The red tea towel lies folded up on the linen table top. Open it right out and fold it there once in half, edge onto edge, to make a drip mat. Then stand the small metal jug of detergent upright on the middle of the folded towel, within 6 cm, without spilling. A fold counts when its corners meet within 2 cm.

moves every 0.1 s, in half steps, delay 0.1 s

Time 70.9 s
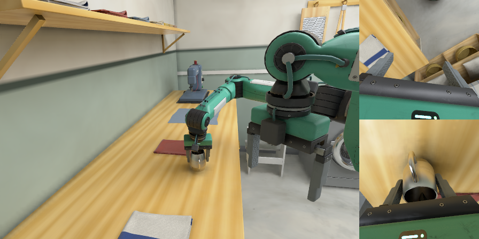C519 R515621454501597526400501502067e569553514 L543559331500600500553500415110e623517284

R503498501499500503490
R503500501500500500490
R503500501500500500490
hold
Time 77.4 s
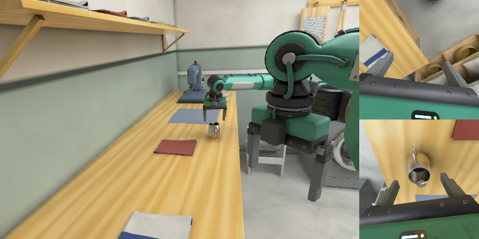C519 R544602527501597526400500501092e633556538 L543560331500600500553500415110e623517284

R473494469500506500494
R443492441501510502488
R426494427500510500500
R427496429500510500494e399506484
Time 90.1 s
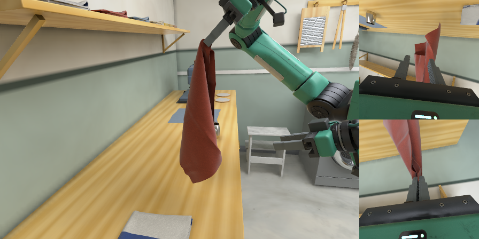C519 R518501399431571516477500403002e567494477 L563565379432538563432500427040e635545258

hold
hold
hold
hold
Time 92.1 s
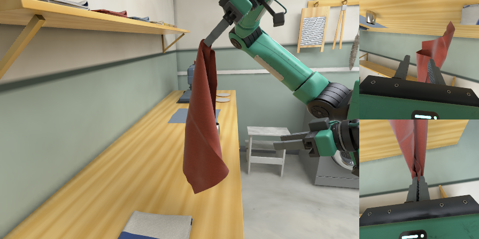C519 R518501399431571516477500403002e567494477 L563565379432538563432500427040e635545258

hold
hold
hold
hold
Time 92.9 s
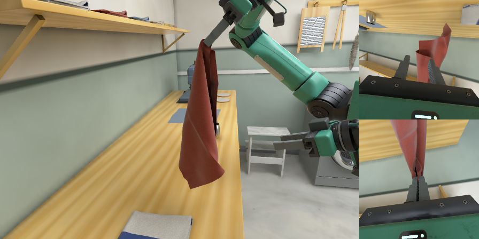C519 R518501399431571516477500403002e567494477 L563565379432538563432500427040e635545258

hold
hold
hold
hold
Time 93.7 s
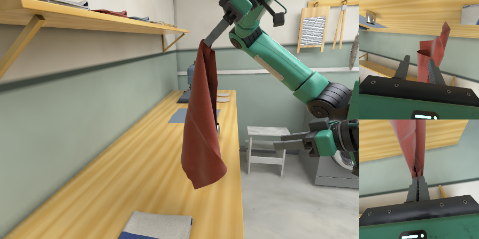C519 R518501399431571516477500403002e567494477 L563565379432538563432500427040e635545258

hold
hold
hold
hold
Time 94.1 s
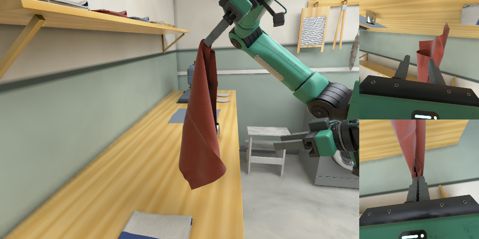C519 R518501399431571516477500403002e567494477 L563565379432538563432500427040e635545258

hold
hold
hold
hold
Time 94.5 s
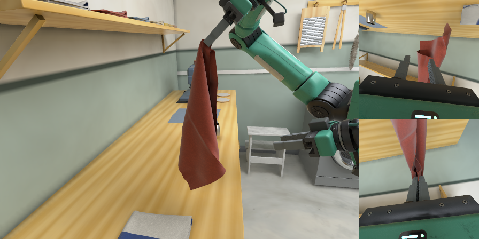C519 R518501399431571516477500403002e567494477 L563565379432538563432500427040e635545258

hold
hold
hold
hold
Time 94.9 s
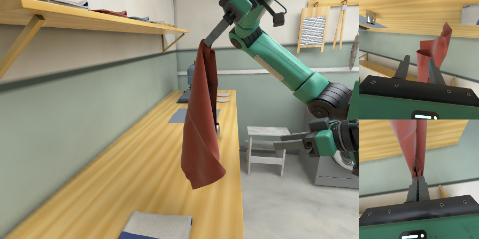C519 R518501399431571516477500403002e567494477 L563565379432538563432500427040e635545258

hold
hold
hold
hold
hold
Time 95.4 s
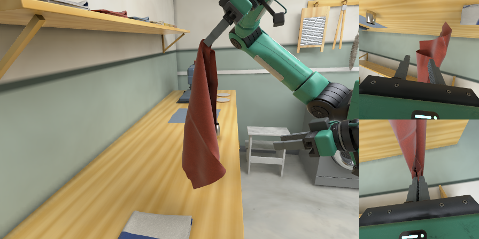C519 R518501399431571516477500403002e567494477 L563565379432538563432500427040e635545258

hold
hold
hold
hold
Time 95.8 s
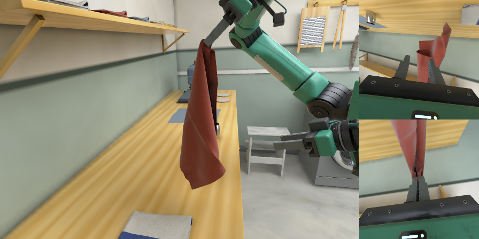C519 R518501399431571516477500403002e567494477 L563565379432538563432500427040e635545258

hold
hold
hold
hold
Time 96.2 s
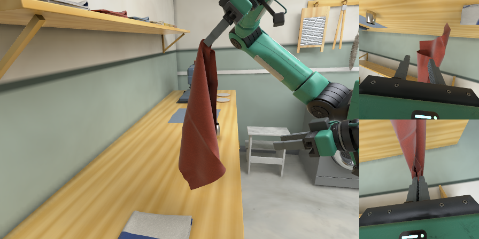C519 R518501399431571516477500403002e567494477 L563565379432538563432500427040e635545258

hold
R510496485500504500500 L503508501499490510500
R517494469500510500500 L502516499499480522500
R520494459501512502500 L501518497501474525500
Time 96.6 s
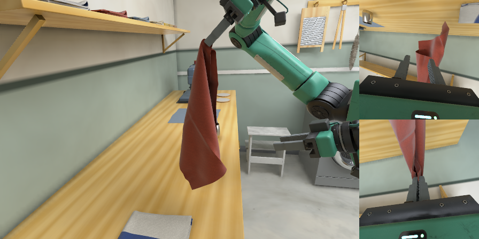C519 R519501398432571518475500403002e567493476 L563566379428535560436497424040e634548258

R520494459501510502500e512468456 L501516497502472527500e476588526
R518496464500510500500e522460458 L501516502502472527500
R520494467498512501500e518466455 L502516503499472526500
R519494466498512501500e507476452 L501516502499472526500
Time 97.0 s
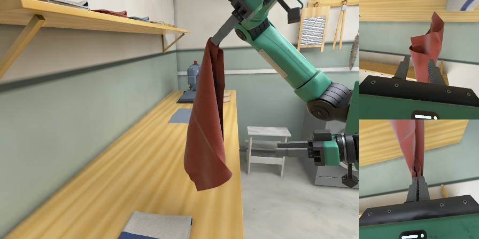C519 R523500390433570524467501406002e570486467 L563570379412519544454486412040e629567263

R517496462500510500500e505480449 L499516498499472526500
R516496461500510500500e514474448 L499516498502474527500
R519494461501512502500e524468449 L502516499502474527500
R523492464501512502500e521474449 L503516501499472526500
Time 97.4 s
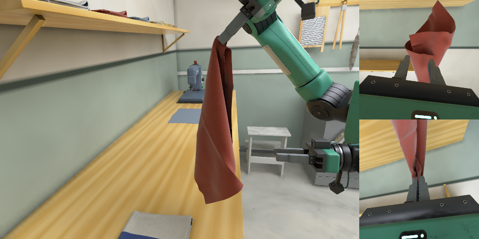C519 R525499382435570529459500409002e572481457 L562574379403502525475480405040e625581272

R523494464500512500500e511484447 L503516501499472526500
R518496464500512500500e505490449 L500518500501472525500
R516496463500512500500e507488448 L499518498501474525500
R518496464501512502500e518484448 L500518500499474526500
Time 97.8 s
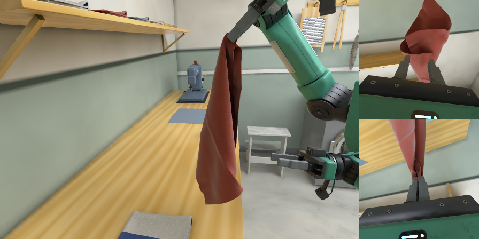C519 R529498374438570535451500413002e576476447 L562578379402483505499477403040e622592283

R520494463501512502500e527480447 L501516502499472526500
R520492463501510502500e525484447 L501516502501472525500
R521494465498512501500 L500516500501474525500
R518496464500512500500 L500518500501474525500e505546545
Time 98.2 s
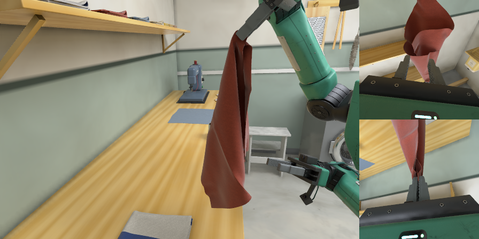C519 R533498366441570541444500417002e581472436 L562582379407465486522479405040e619599293

R516496463500512500500 L500518500501474525500e515560549
R518496464500512500500e517496446 L500518500501472525500e520562551
R521494465501512502500e528492445 L500516500499472526500e521556553
R523492464501510502500e532492443 L501516502499474526500e521552553
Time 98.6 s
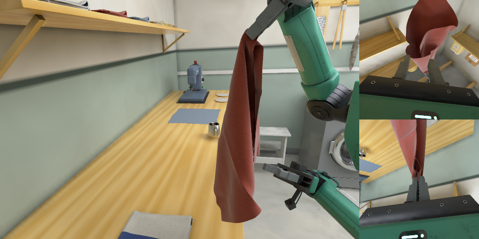C519 R535497359445570546436500423002e583472425 L561586379420449469544485412040e621610304

R519494466499510503500e529496446 L503518501500476523500e522546550
R510496478e518498464 L502512499501484513500e514526531
R505498493500502500500 L502502499500494504500e504508511
hold
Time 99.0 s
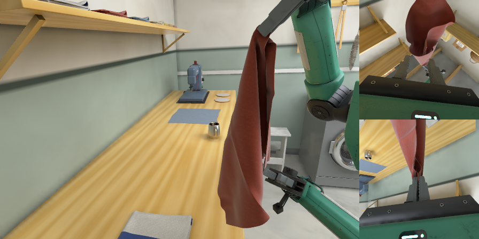C519 R538496353447569549432500427002e590470416 L561590379433439458558492419040e625619314

L503498501
R504498500
hold
L503498501
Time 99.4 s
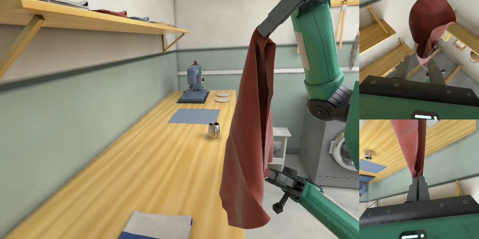C519 R538496353447569549432500427002e590470416 L561590379433439458558491419040e625620314

R504500500
hold
hold
hold
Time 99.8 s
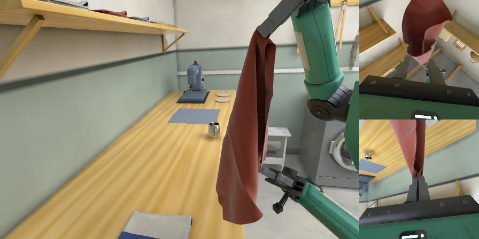C519 R538497353447569549432500427002e590470416 L561590379433439458558491419040e625619314

hold
hold
hold
hold
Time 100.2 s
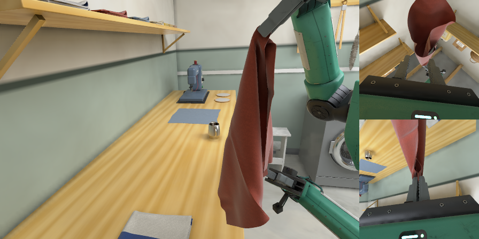C519 R538497353447569549432500427002e590470416 L561590379433439458558491419040e625619314

hold
hold
hold
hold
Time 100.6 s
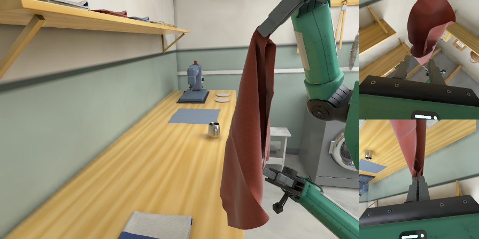C519 R538497353447569549432500427002e590470416 L561590379433439458558491419040e625619314

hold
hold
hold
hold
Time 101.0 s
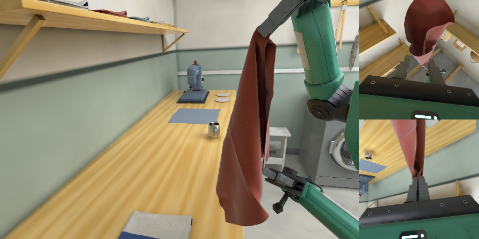C519 R538497353447569549432500427002e590470416 L561590379433439458558491419040e625619314

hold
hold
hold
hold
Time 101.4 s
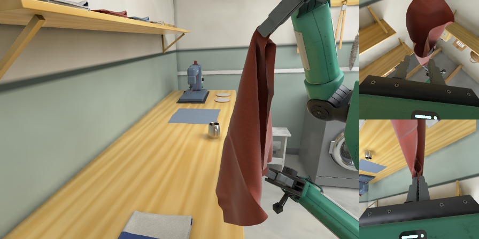C519 R538497353447569549432500427002e590470416 L561590379433439458558491419040e625619314

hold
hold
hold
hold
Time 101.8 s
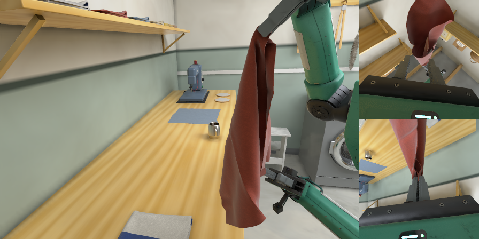C519 R538497353447569549432500427002e590470416 L561590379433439458558491419040e625619314

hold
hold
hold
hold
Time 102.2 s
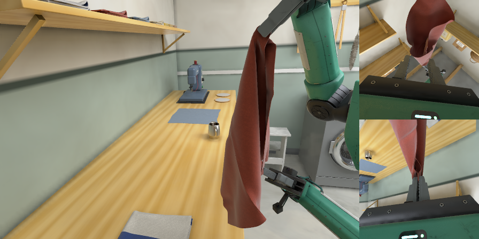C519 R538497353447569549432500427002e590470416 L561590379433439458558491419040e625619314

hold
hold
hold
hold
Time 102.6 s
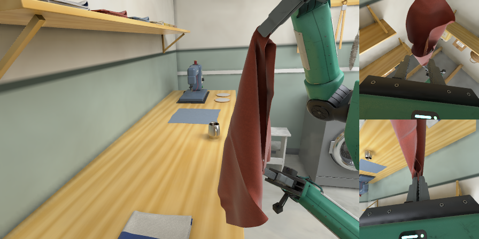C519 R538497353447569549432500427002e590470416 L561590379433439458558491419040e625619314

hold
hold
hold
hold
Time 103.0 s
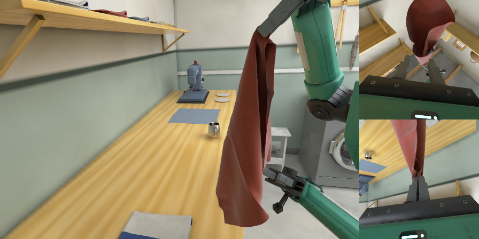C519 R538497353447569549432500427002e590470416 L561590379433439458558491419040e625619314

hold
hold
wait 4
L495488487504502502500e511510491
L489480474505506504500e521520484
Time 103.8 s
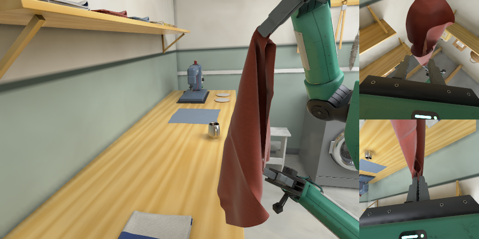C519 R538497353447569549432500427002e590470416 L561589379433439458558492419040e625619314

L487476466505506504500e525522479
L487476466506506503497e524520482
L487476466507506505497e514508480
L489480469506506506500
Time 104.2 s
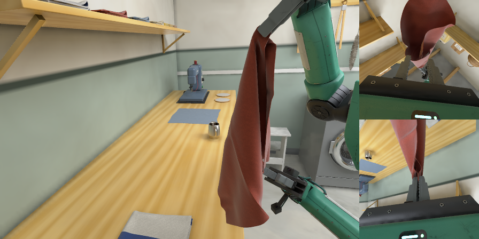C519 R538497353447569549432500427002e590470416 L557585372433439458554497416037e630624311

L493486481
hold
hold
hold
hold
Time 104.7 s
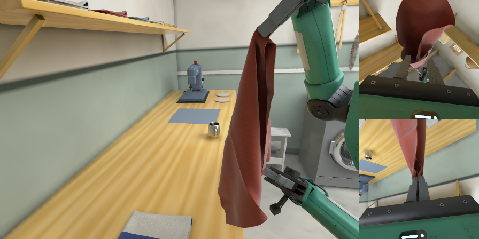C519 R538497353447569549432500427002e590470416 L556582369433438459553500415037e630623308

L493490492
L483480487
L478476482
L478476482
L478476482
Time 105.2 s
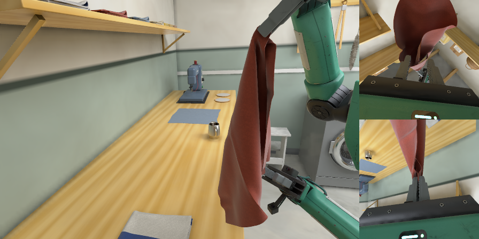C519 R538497353447569549432500427002e590470416 L552579366433438459553500415037e629621306

L479478484
L490484490
hold
L503498501
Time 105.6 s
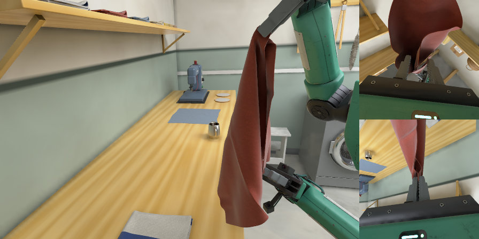C519 R538497353447569549432500427002e590470416 L548575363433438458553500415037e628619305

L503500501502500499491
L502498499
L502498499500500500500
hold
